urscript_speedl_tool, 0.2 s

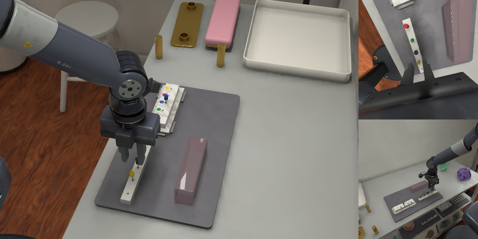R -97 742 628, -1 100 1, 97 1 -23, 25. Camera 833, 0 71 71, 100 0 0

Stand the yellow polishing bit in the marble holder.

speedl(in_tool([-0.053, 0.000, 0.041, 0.00, 0.00, 0.00]), a=5)
rq_move(198)
